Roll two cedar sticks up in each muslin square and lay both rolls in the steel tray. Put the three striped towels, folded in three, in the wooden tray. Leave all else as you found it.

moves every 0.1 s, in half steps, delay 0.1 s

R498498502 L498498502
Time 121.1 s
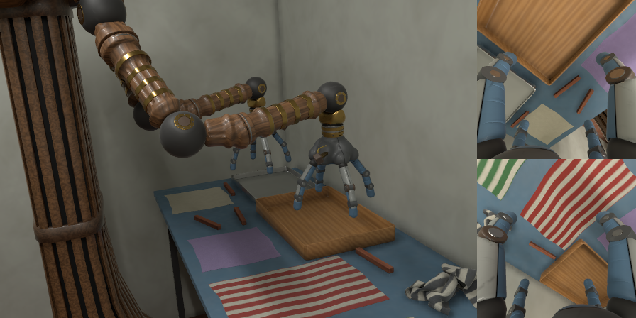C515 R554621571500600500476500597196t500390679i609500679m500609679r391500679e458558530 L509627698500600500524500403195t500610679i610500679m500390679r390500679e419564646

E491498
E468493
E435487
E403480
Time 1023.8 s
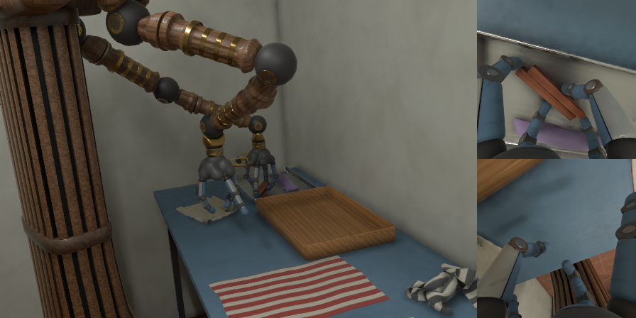C515 R470647643500600500419500441040t500470679i646500657m500530679r354500658e517526566 L510676770500600500404500527038t500527679i598500679m499470679r407500679e417558755

Li497500500
Li497500500
Li497500500
Li497500500
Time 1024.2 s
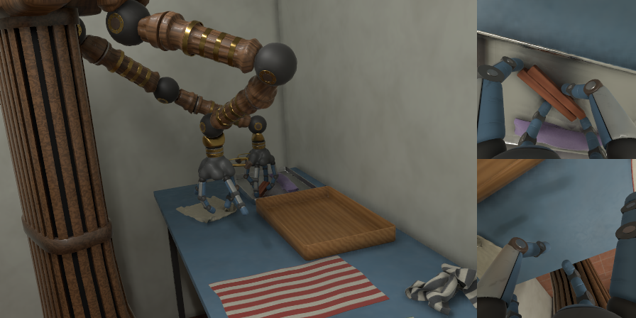C515 R470647643500600500419500441040t500470679i646500657m500530679r354500658e517526566 L510676770500600500404500527038t500527679i595500679m499470679r407500679e417558755

Li497500500
hold
hold
hold
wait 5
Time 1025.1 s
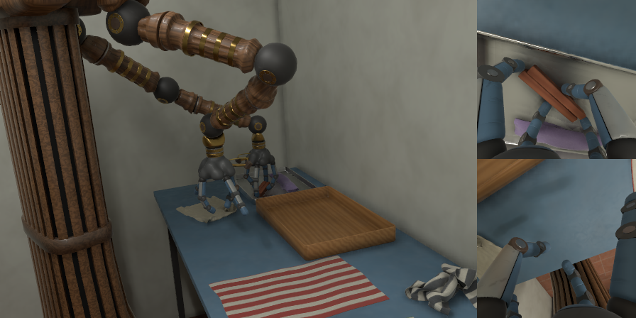C515 R470647643500600500419500441040t500470679i646500657m500530679r354500658e517526566 L510676770500600500404500527038t500527679i593500679m499470679r407500679e417558755

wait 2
Lt500499500i511500499m501501500r489500498
Lt500495500i553500479m501505500r447500478
Li551500479m500505500
Lm500505500
Lt500498498i508500494m500504498r491500494
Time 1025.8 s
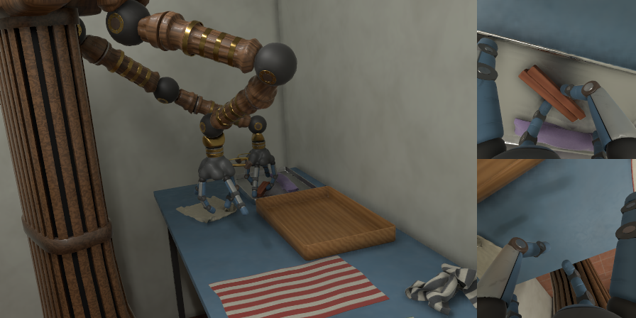C515 R470647643500600500419500441040t500470679i646500657m500530679r354500658e517526566 L510675770500600500404500527033t500524680i644500659m500472680r357500659e417558755

Lt500495497i498500501m500508496r503500503
Lt500492495i493500506m500512493r508500506
Li492500506m500511494r508500506
Lt500491496i492500506m500511495r508500506
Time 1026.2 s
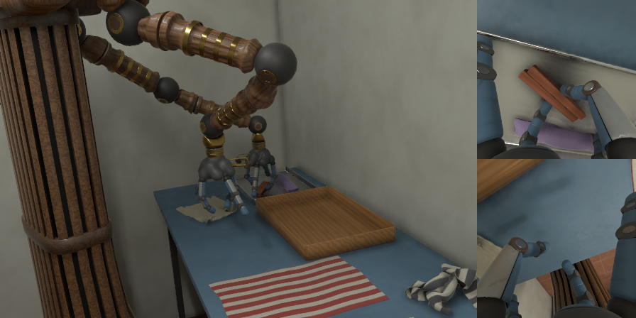C515 R470647643500600500419500441040t500470679i646500657m500530679r354500658e517526566 L510676770500600500404500527031t500524678i639500663m500473678r362500664e417558755

Li492500506r508500505
Li492500505r508500505
Li492500505r508500505
Li492500505r508500505
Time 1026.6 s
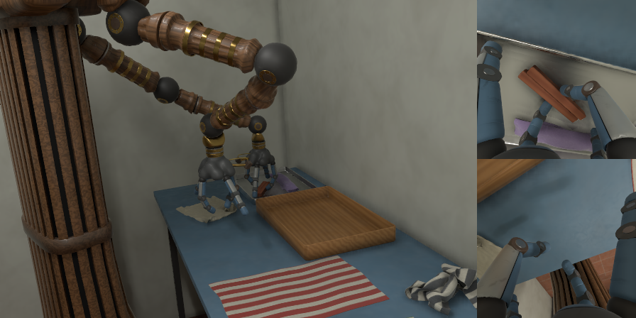C515 R470647643500600500419500441040t500470679i646500657m500530679r354500658e517526566 L510676770500600500404500527031t500523678i629500670m500473679r371500670e417558755

Lt500492497i492500505r508500505
Li492500505r509500504
Li494500503r508500504
L496496499t500492496i497500501
